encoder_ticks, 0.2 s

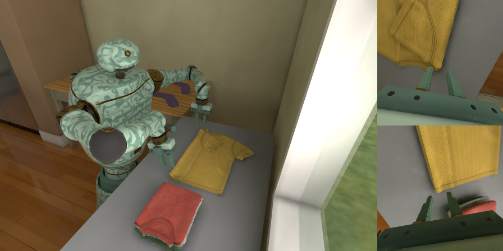R joints 118 24 -108 134 -132 91 -11, 398 -72 76, 26 2 -97, 96 9 26, 33. L joints 76 79 -64 137 122 -113 9, 373 315 77, 0 -1 -100, -100 -8 0, 33. Torso joints 207. Base. Camera 800 -646 710, -40 75 -53, 88 47 0
3391,2327,814,3574,546,3087,1927,33,2915,2944,1322,3608,3441,763,2145,33,207,0,0,2048

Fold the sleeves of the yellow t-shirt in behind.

3398,2339,834,3524,612,3077,1859,33,2950,2899,1325,3559,3486,710,2165,33,206,0,0,2048
